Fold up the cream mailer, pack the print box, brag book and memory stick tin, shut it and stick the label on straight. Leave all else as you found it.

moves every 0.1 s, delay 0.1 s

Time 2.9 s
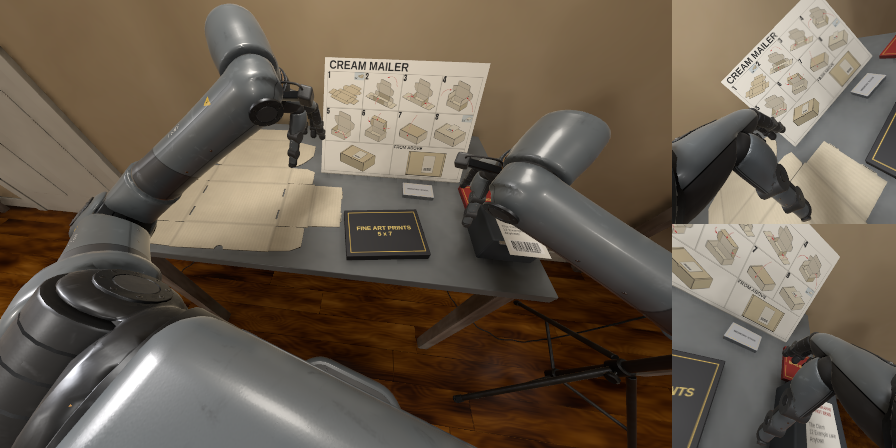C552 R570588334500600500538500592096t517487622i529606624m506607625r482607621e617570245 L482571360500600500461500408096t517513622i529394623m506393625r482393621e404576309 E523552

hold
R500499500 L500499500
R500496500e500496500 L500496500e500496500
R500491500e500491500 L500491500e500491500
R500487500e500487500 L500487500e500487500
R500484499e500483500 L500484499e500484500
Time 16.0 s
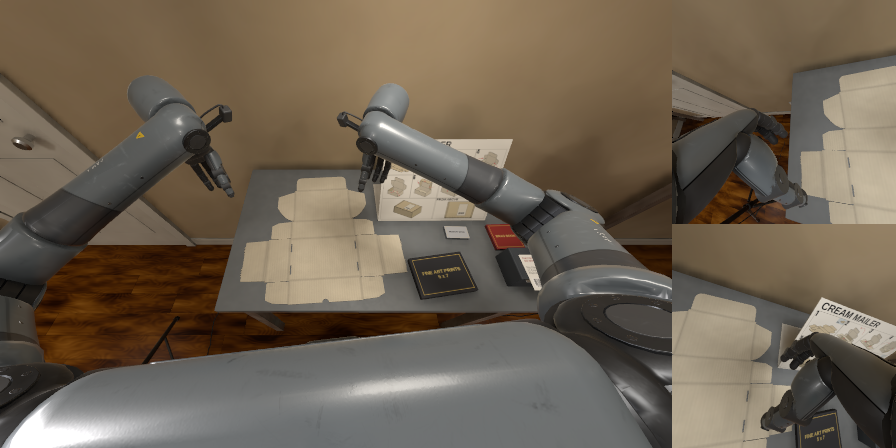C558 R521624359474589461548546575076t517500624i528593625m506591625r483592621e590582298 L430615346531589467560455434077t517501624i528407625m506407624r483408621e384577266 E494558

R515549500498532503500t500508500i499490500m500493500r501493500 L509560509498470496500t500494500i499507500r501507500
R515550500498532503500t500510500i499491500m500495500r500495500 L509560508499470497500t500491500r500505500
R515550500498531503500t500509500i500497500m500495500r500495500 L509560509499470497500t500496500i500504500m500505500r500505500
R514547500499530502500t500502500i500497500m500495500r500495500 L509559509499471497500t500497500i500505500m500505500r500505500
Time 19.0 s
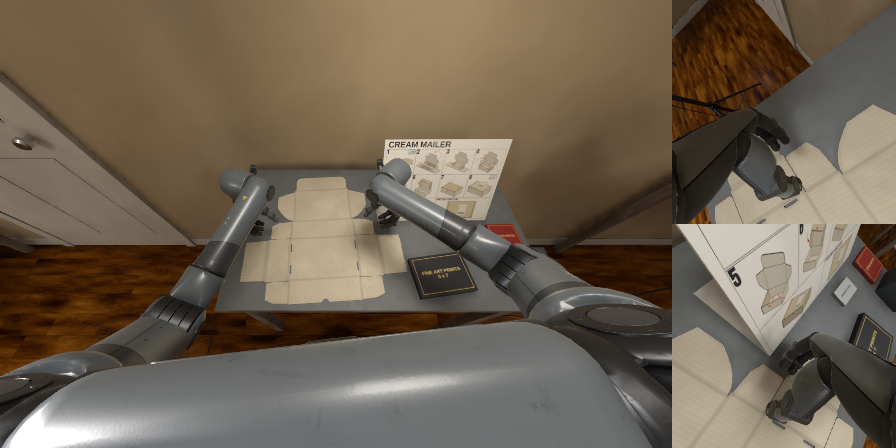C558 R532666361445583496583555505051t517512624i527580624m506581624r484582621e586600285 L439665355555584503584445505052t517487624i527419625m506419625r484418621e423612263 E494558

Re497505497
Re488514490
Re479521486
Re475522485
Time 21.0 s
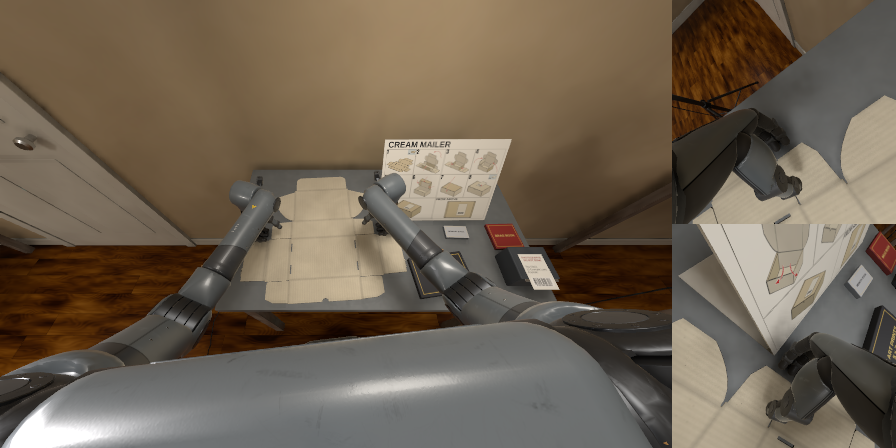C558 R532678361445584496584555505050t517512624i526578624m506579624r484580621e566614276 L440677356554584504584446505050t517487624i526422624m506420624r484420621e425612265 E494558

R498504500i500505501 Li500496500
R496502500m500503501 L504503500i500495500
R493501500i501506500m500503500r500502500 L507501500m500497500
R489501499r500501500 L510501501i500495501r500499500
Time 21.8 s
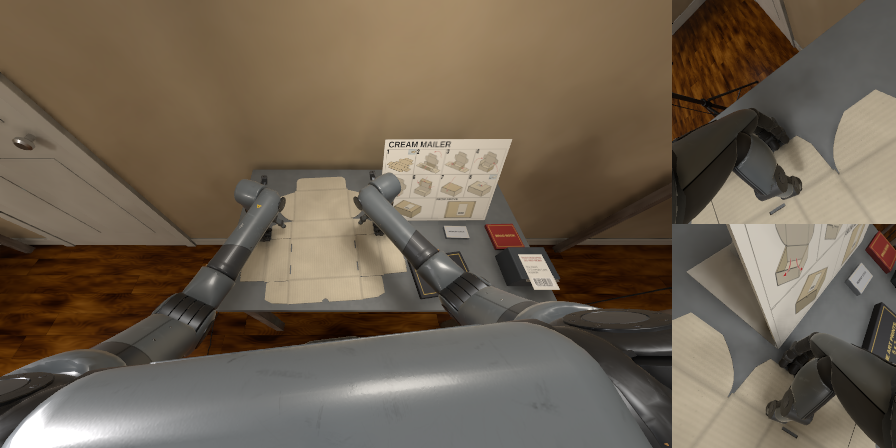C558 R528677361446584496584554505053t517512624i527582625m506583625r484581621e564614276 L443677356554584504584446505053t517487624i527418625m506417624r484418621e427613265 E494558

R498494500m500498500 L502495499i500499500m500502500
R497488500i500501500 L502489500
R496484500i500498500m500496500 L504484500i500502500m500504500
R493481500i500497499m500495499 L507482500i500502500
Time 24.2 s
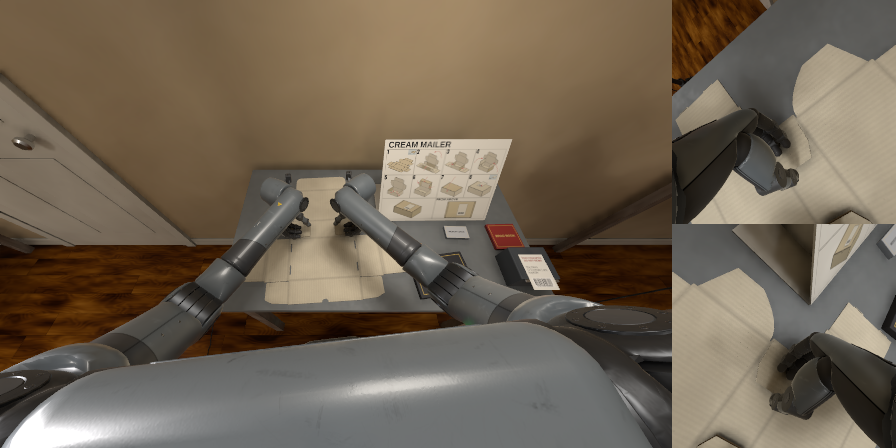C558 R503676359435576496576565504032t516523624i526573626m506571625r485571621e559612281 L469675357564576504576436504032t517477624i526427625m506429625r485429621e429611270 E494558

R512479501500500497500t500498500i500502500m500502500r500502500 L488478500499500503500t500503500i500498500m500498500r500498500
R516471501500500496500i500502499 L483471499500500503500
R519470501500500496500t500498500 L481470498500500503500t500503500i500498500m500498500r500497500
R522471500500500496500t501497500m500503500r500503500 L478471497499500504500t500503500i500499500m500497500r500497500
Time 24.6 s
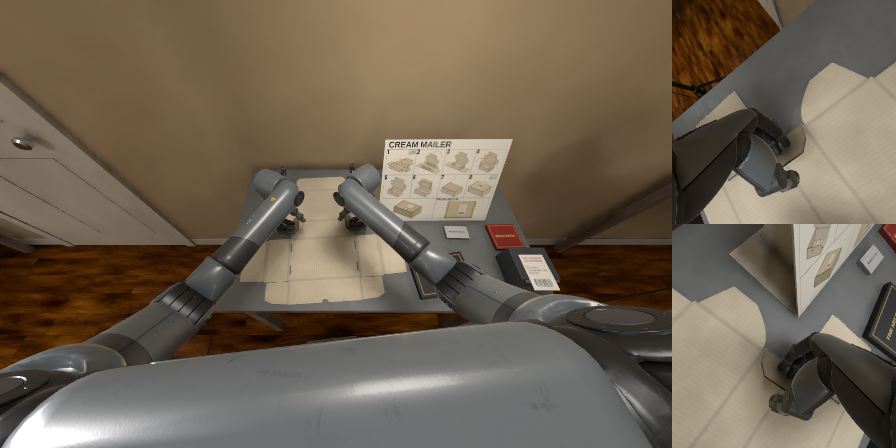C558 R510665359439579496579561504036t516521624i526575625m506573625r485573621e564611281 L462665356561580504579439504037t517479624i526425625m506427625r485427621e425610268 E494558

R526476497500500496500m500502500r500502500 L476476495499500504500
R532491487500499496500t500494500i500503500m500505500r500505500 L470491484500500504500t500505500i500497500m500495500r500496500
R537505476500499496500t500497500i500501500m500502500r500502500e529505475 L466506470500501504500t500502500i500499500m500498500r500498500e475506470
R532513463t500495500i500504500m500505500r500504500e529507465 L472513459t500504500i500496500m500496500r500496500e476508461
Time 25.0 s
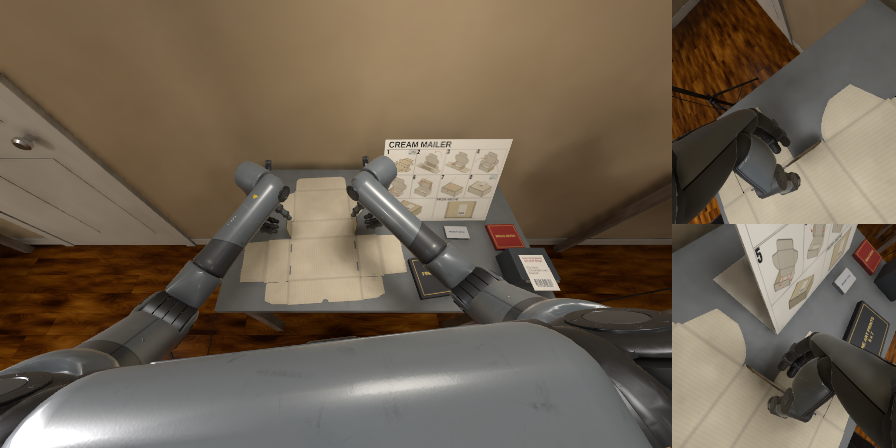C558 R524661353444583496583556505043t517517624i526577625m506577625r485577621e573612274 L449660349555583503583445505044t517483624i526423625m506423625r485423621e416611260 E494558

R524514456500500499500t500498500i500502500m500502500r500501500e525507459 L482514454500500501500t500502500i500499500m500498500r500498500e482508456
R518515452t500496500i500504500m500503500r500504500e521505456 L488515451t500504500i500497500m500497500r500497500e486506453
R515515451t500498500i500502500r500502500e519502455 L491515450t500502500i500499500
R511514450t500498500i500502500m500502500r500502500e518500454 L495514448t500502500i500498500m500498500r500498500
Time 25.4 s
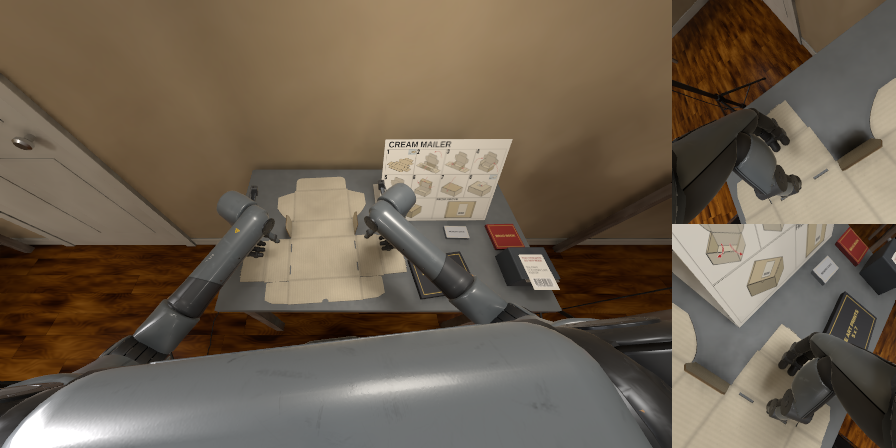C558 R533667334445583496583555505050t517513624i527580625m506580625r484580621e583614255 L442667328555584504583445505050t517486624i527420625m506420625r484420621e409614241 E494558

R507511449r500501500e516497455 L499511448
R505509447e514494455 L501510447
R504507451e512492458 L502508451
R502505469e507494474 L502505469
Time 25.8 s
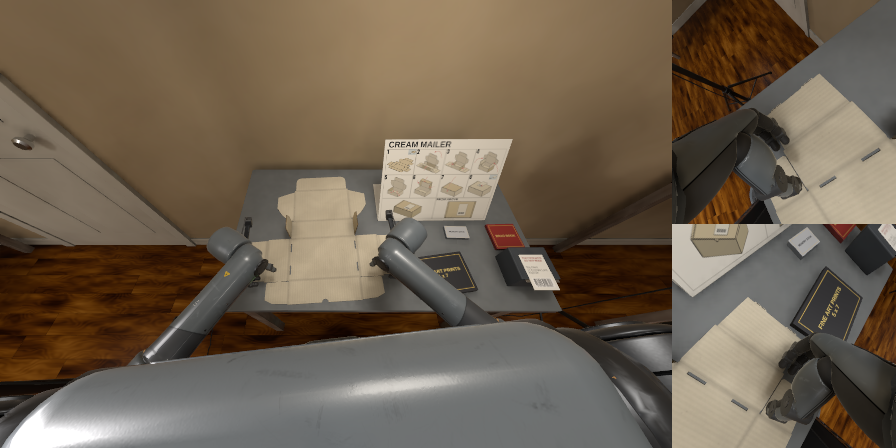C558 R535671312445584496583555505051t517513624i527581625m506581625r484581621e590612236 L443671306555583504583445505051t517487624i527420625m506419625r484419621e407612220 E494558

R500502490 L501502490
L500501501
hold
hold
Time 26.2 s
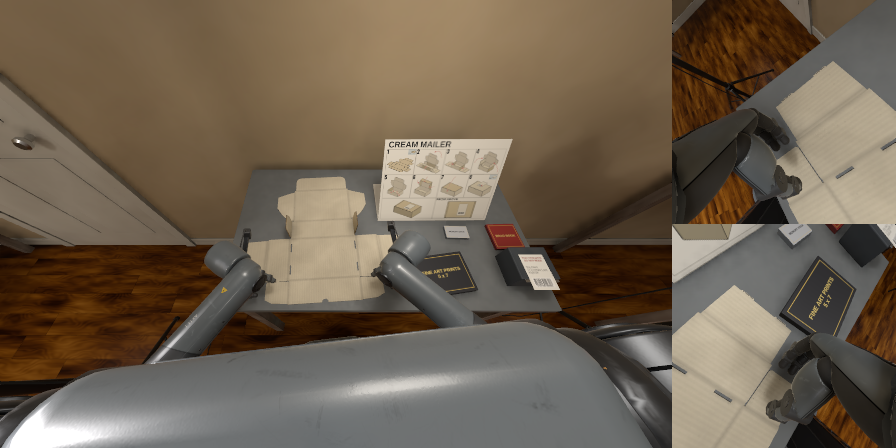C559 R535671309445583496583555505051t517513624i527581625m506581625r484581621e590611233 L443671303555583503583445505051t517487624i527420625m506419625r484419621e406611216 E494558

hold
R500500498
R500501498 L500500499
hold
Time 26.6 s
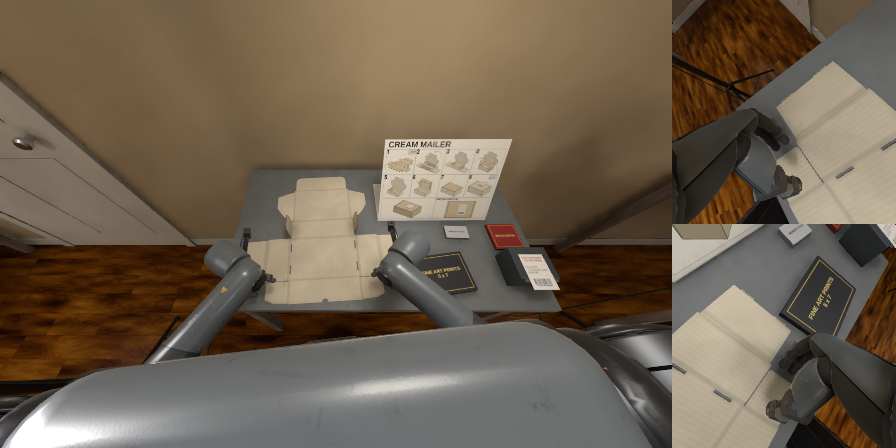C558 R535672309445583496583555505051t517513624i527581625m506581625r484581621e590611234 L443671303555583503583445505051t517487624i527420625m506419625r484419621e406611217 E494558

hold
hold
R500507496 L500508495
R499515493 L500515492
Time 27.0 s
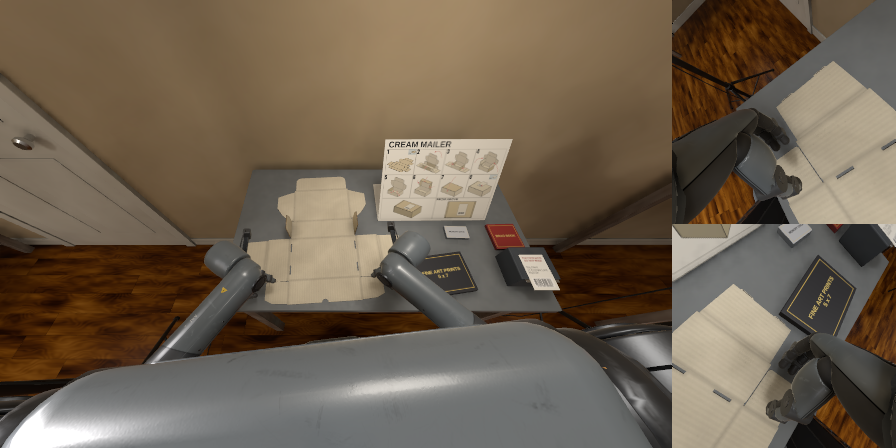C558 R535673308445583496583555505051t517513624i527581625m506581625r484581621e590611233 L443672302555583503583445505051t517487624i527420625m506419625r484419621e406611216 E494558

R499516495 L500516494
R499512498 L501512499
R497506500 L503507500
R494501500 L506501500
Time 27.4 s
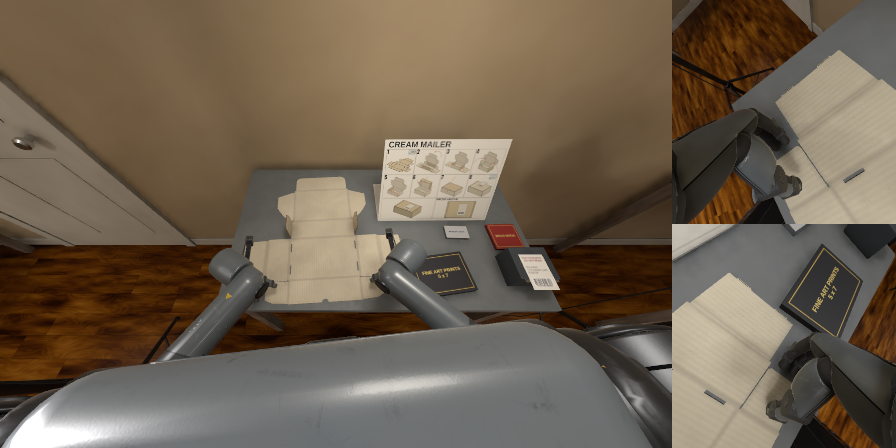C558 R535678307445584496583555505051t517513624i527580625m506581625r484581621e590612233 L443677301555584504584445505050t517487624i526421625m506420625r484419621e407611216 E494558

R491501500 L510501501i500498500
R490501500i500502500 L511501501i500497500m500499500
R492500499 L507501501
hold
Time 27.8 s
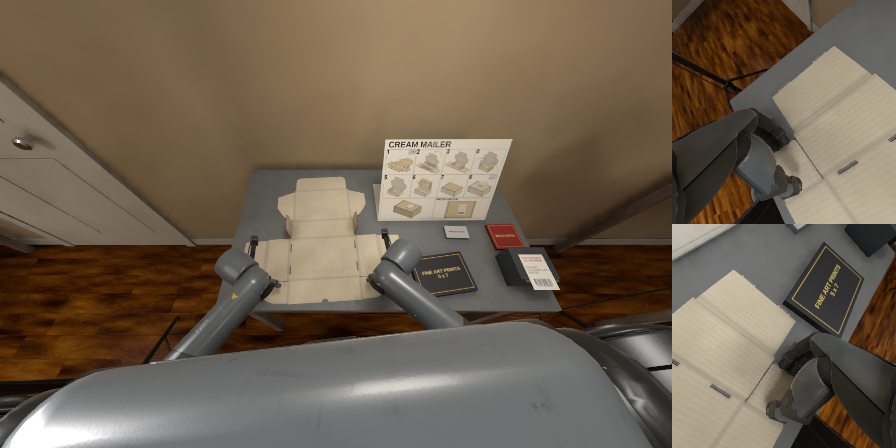C558 R532677307446584496584555505052t517513624i527581625m506582625r484581621e588613233 L446677301554584503584446505052t517487624i527420625m506418625r484419621e409612216 E494558

R498497500 L503497500
R498492500 L503493500i500498500
R497487500m500497499 L503488501
R496485499e502499502 L503484500500500500500i500501500m500503499
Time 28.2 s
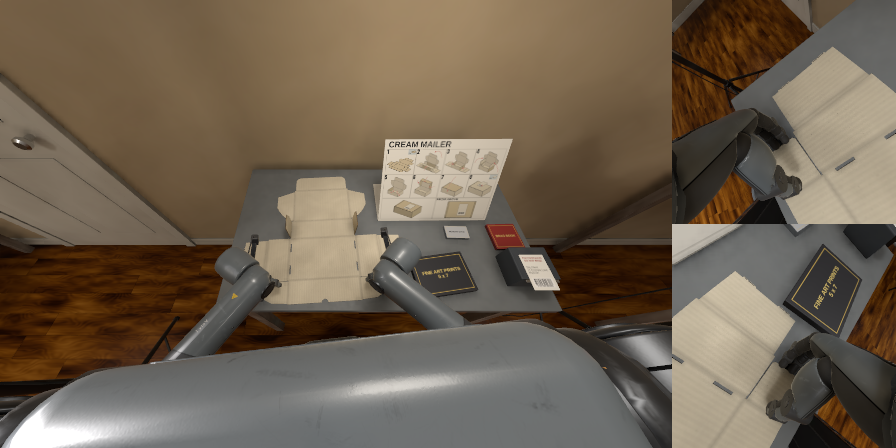C558 R531674306445584496584555505053t517513624i527581625m506584625r484581621e588613233 L447674301555584503584445505054t517487624i527418625m506416625r484419621e409612216 E494558

R493482499m500496499 L506482500m500504499
R491481500m500495499 L509481501m500506499e500500504
R487481500500500502500i500499500 L513480502500500497500e501501505
R484482499499500505500m500494500 L516481502500500495500m500507499
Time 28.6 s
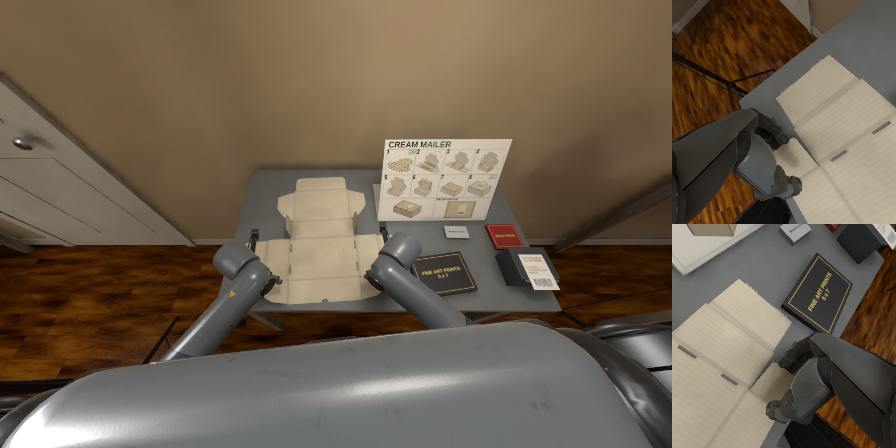C558 R528667306445584496583555505053t517513624i527581625m506583624r484581621e587613234 L450666301555583503583445505054t517487624i527419625m506416624r484419621e409612217 E494558

R481484499499500508500m500494500 L518484501500500493500i500501500
R480487499499500510500t500501500i500499500m500496501r500499500 L520488501500500490500t500499500i500502500m500505500r500501500
R479492499499500511500t500504500i500498500m500501501 L521493502501500488500t500498500i500503500m500498501
R479496499499500511500t500502500i500497500m500500501r500497500 L523498502501501488500t501490499i499507500m500499500r500503500
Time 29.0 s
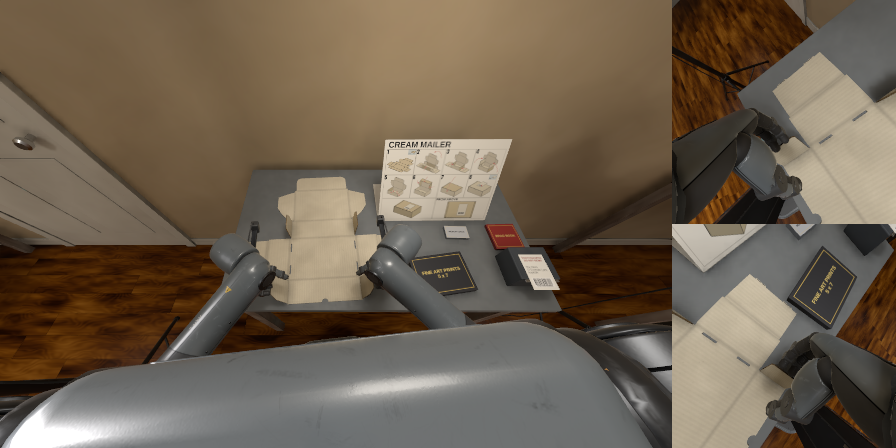C558 R521660306435576495576565504048t517514624i527580625m506576623r484580621e584615234 L457659302564577505576436505049t517487624i526423624m506421624r484420621e412614217 E494558

R480501499500500509500t500504500 L523503501500501491500t501478496i499509499m500504499
R481505499500500505500t501512499i499493500m500498501r500495500 L521507501499500495500t502475495i499510499m500505500r500505500
R482510499t502524495i499487498m500496500 L518512501499500497500t502472492i499513498m500508500
R484515499t502528493i499484497m500494500r501494500e495503505 L516515501t501485496r501506500
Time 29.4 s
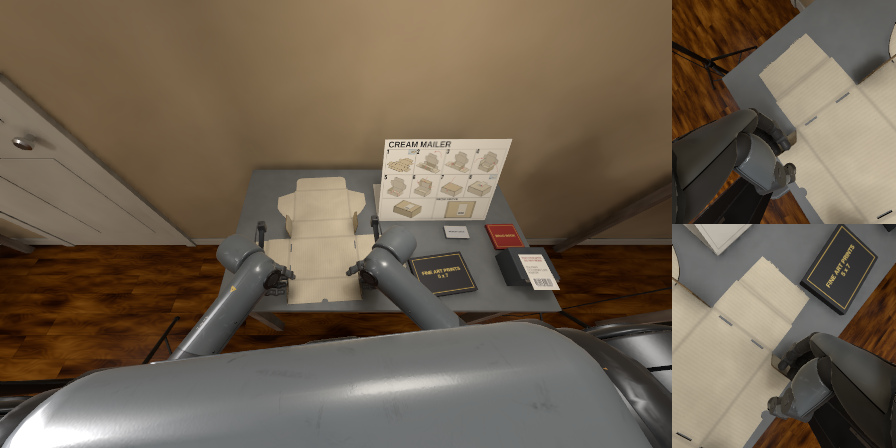C558 R512661305430571495571571504030t518526623i526572624m506572623r485576621e580616233 L466661303570571504571429504012t519461619i525436623m506430623r485424621e415616217 E494558

R486518499500500500500t502525492i499484496m500491499 L513519501500500501500t498517505i501492502m500498502
R490520499500500499500t501511497i499490498m500493499r500496500 L510521500500500502500t498522507m500498502r500504500
R493522499500500497500t498480506i501510503m500504502 L507522500500500503500i501486503e502501505
R495521499500500496500i501512504m500508503 L504521500500500504500i501492502
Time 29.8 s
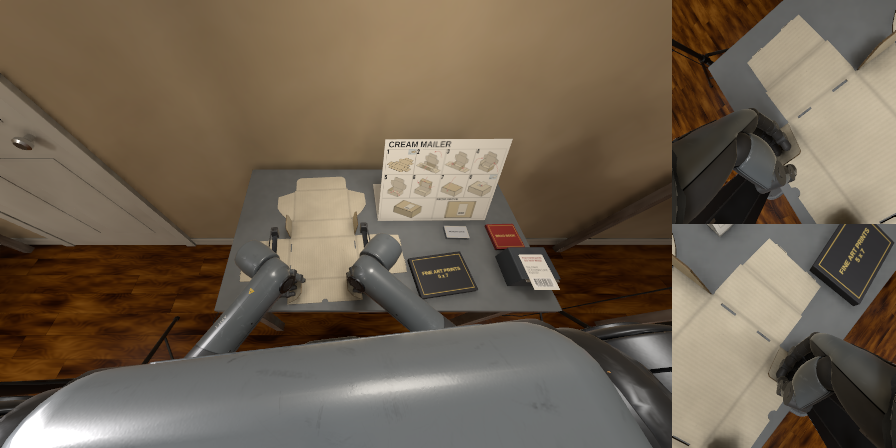C558 R507670305431572495572569504003t519543619i525560622m506565623r485571621e578617235 L471670303569573504572431504029t517475624i526429624m506429625r485429621e418617219 E494558

R497517500501500496500i501512503m500507502 L503517500500500504500
R497512500i501506501m500502500 L503512500t500501500
R498507500500500498500 L502507500500500502500
R499502500500500497500t500498500i500504500r500501500 L501502500500500503500t500502500m500499500r500499500
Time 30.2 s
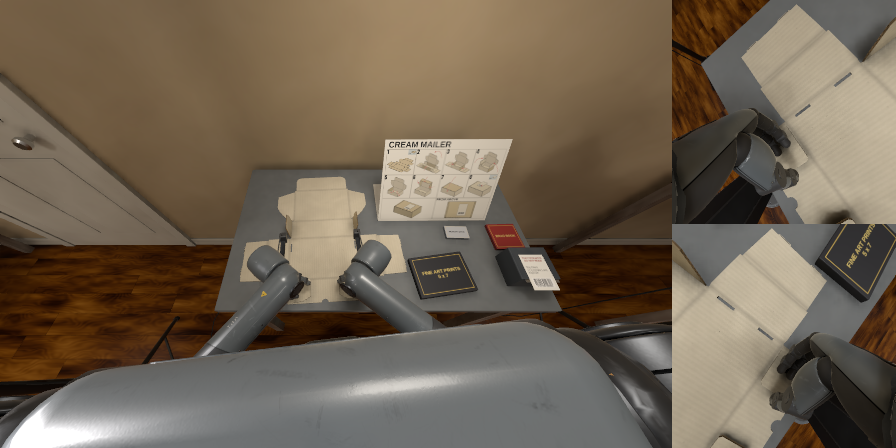C558 R506676305434575495575566505031t517524624i526571625m506571624r485571621e576618236 L472675303565576504575435504032t517476624i526427625m506429625r485429621e419617221 E494558

R502490500500500495500i500504500m500501500 L499491500500500504500i500498500
R505478500500500493500t500498500r500502500 L496479500499500506500i500497500r500498500
R511475501501500490500r500501500 L489475500499500511500i500499499m500499500r500499500
R516480501503500487500t501500500i500499500m500499500r500499500e504499510 L485480499501500514500i500501499m500501500r500501500
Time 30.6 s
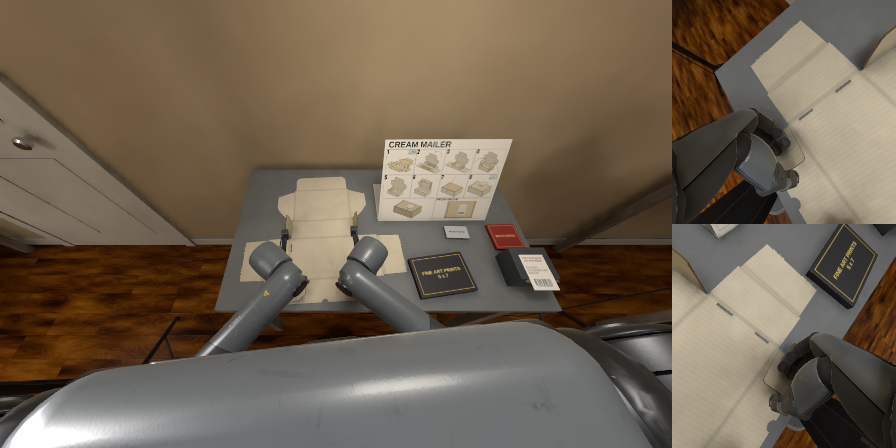C558 R509669305443582496582557505035t517522624i526575625m506572625r485572621e576618238 L469669303557582503582443505035t517478624i526425625m506428625r485428621e419618223 E494558

R516496500512501487500t500501500i500497500m500499500r500499500e514495501 L484495498511499515500i500503500m500501500r500501500e486494494
R514510498523502489500t500503500m500497500r500497500e521491488 L485510496522498513500t500497500i500503500m500503500r500503500e481489479
R513513497528502493500t500503500i499495500m500497500r500497500e519490477 L487513495526498511500i500505500m500503500r500503500e481487472
R512510499528501495500t500508498i500496499r500495500e511491468 L488509497526499508500t500495499i500503499m500502499r501506500e484487475
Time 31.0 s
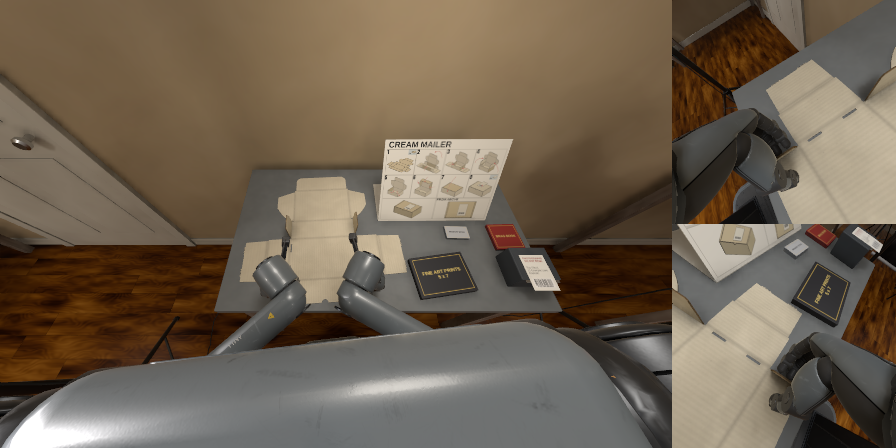C558 R516670305457588522590540516030t517524624i526571625m506569624r485570621e583615234 L462670302539588527592460495031t517476624i526428625m506431625r485430621e412614216 E494558

R512505502526501498500t500501500i500498500m500498500r500498500e503492464 L488505501526499505500t501483496i499510498m500505498e490488475
R510502505522501500500t500503500i500495500m500495500r500495500e500492466 L489503503523500503500t500496500i500505500m500505500e499491472
R507501503514500500500i500496500r500495500e499495480 L493501502514500502500t500499501r500505500e503495481
Rt500503500i500495500m500495500r500495500 Lt499502502i500502501m500503501r500505500e502499493
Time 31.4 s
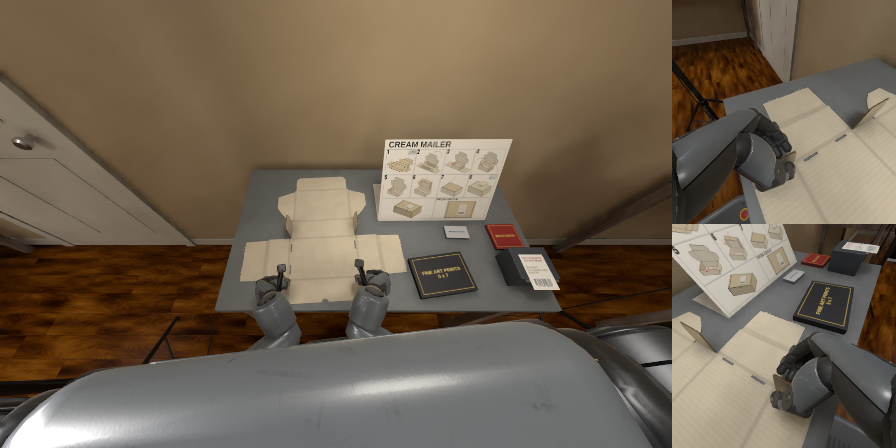C558 R520671308459578548591532527021t517528623i525566625m506565625r486564621e584613222 L457671304534577553594469485017t517469623i525435624m506436624r486436621e411610207 E494558

Rt500503500i500495500m500495500r500494500 Lt500498500i500504500m500505500r500505500
Rt500504500m500495500r500495500 Lt500496500i500505500m500505500r500505500
Ri500495500m500495500r501494500 Lt500495500i500505500m500505500r500505500
Rt500504500i500495500m500495500r501494500 Li500505500m500505500r500505500
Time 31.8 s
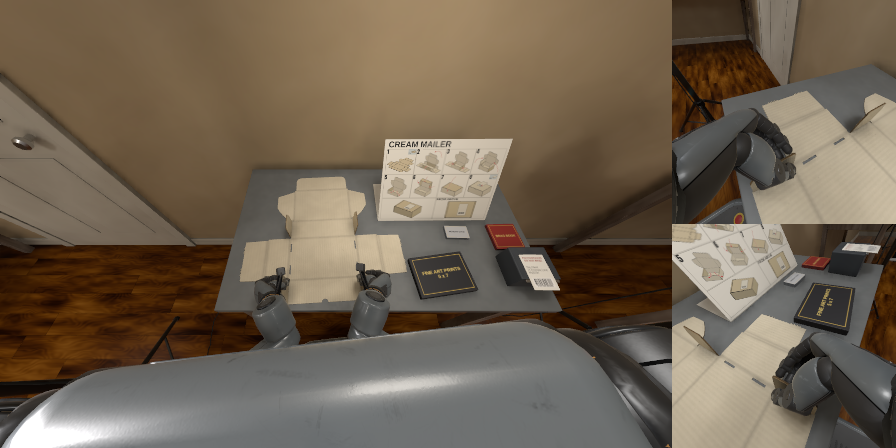C558 R521671308459577549591531527012t517531623i525561625m506559625r486558621e584612221 L457671304534577554594469485010t517466624i525439625m506441625r486442621e411610206 E494558

R500500500t500504500i500495500m500495500r501494500 Lt500496500i500505500m500505500r500505500
Rt500504500i499495500m500495500r500495500 Lt500495500i500505500m500505500r500505500
Rt500504500i499495500m500495500 Lt500495500i499505500m500505500
Rt500504500i499495500 Lt500496499i500503499m500502499r500504500
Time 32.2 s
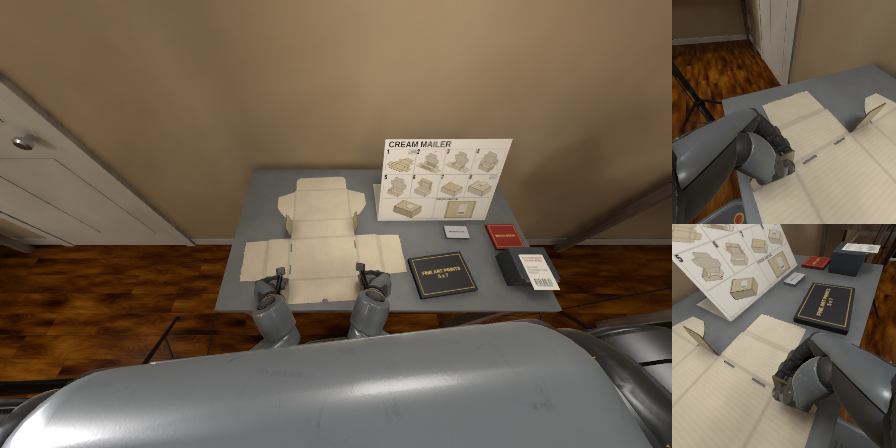C558 R521671308459577549591531527002t517535624i524555625m506554625r487552621e584612222 L457670304534577554594469485001t517463624i524444625m506446625r487448621e411610206 E494558

Rt500506499i500496499m500498499r500497500 Lt502481492i499510495m500505497
Rt502520492i499489495m500494497 Lt505468483i499517491m500509494
Rt504533483i499482490m500490494 Lt506463479i498521489m500511494r501507497
Rt505536480i498479489m500489493r501493496 Lt506465480
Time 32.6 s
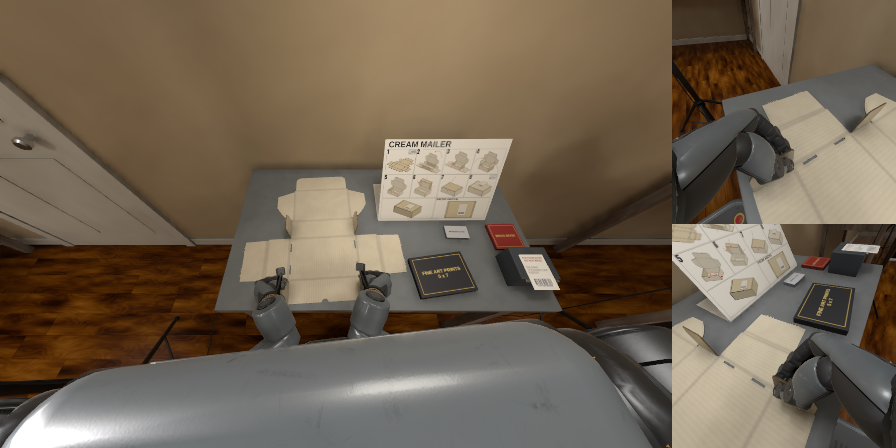C558 R521671308459577549591531527000t517538623i524554625m506553625r487551622e584612222 L457671304534577554594469485000t517460623i524445624m506447624r487449622e411610206 E494558

Ri498478489m500487493r501492496
L501500500
hold
hold
R499501501e497500497 L500501500e503500497
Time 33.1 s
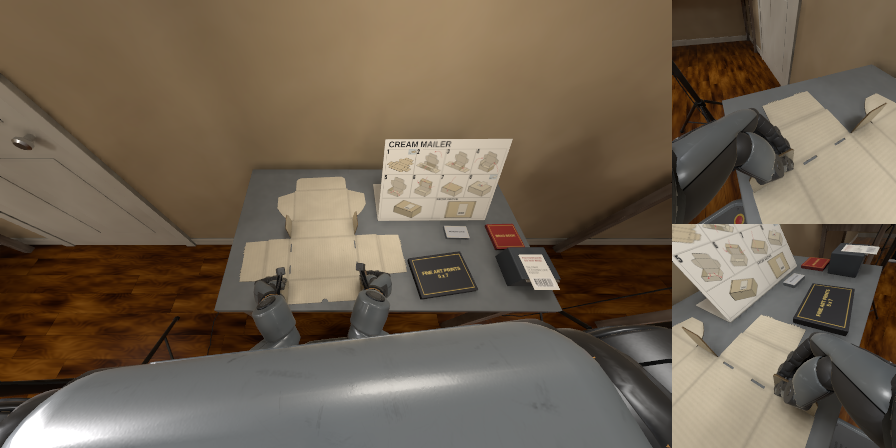C558 R521671308460577549591531527000t517539623i524554625m506552624r487550621e584612222 L457671304533577554594470485000t517460623i524445624m506447624r487449621e410610206 E494558

R501502502498500501500e493501493 L499502502498500499500e507501495
R501501505491500500500e486505496 L499502505491500499500e514507501
R499500509483500500500 L499501509484500498500
R498500512478500499500 L500500513479500498500
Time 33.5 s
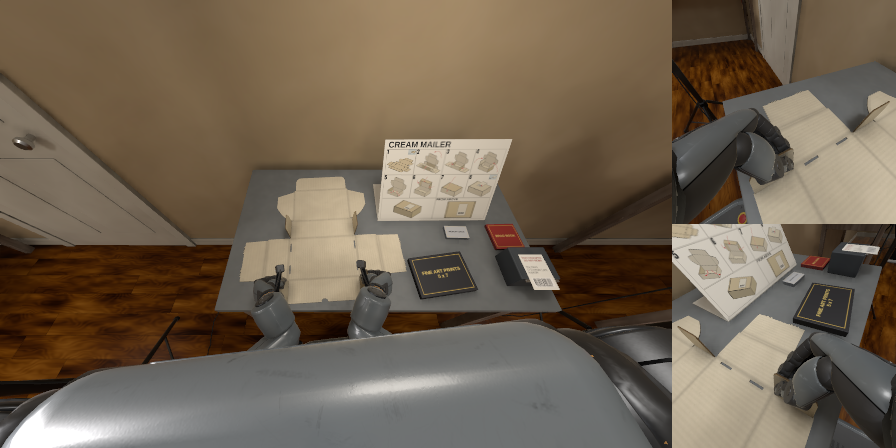C558 R522672310460581542592533524000t517539622i524554625m506552624r487549621e578615222 L456671306534581547594468488000t517459623i524445624m506447624r487450621e415613208 E494558

R498501513476500499500 L500501514476500498500r501507496
R497502513475500499500 L501502514475500498500
R497503513476499499500e477512537 L501503514476500498500
R497504513476499499500e481508542 L501503515476500498500
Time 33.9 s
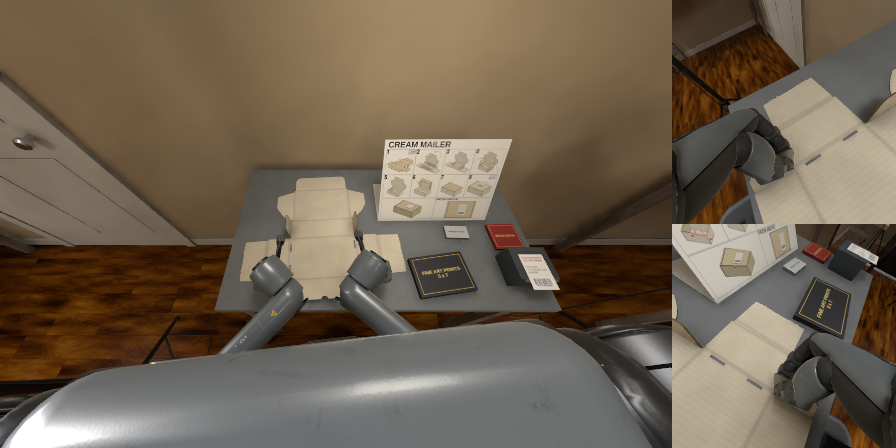C558 R521671314462591513592537512000t517539622i524553624m506552624r487549621e568620235 L456671310536591519593464499000t517460623i524445624m506447624r487450621e422619223 E494558

R497505514478500499500e484505542 L502504515478501498500e508504545
R496506513485500500500e490502534 L502506514485501498500e503500536
R497508512492499500500e496500524 L500508513492500499500e503500524
R497510511496499500500e497499517 L501509512496499499500r500505498
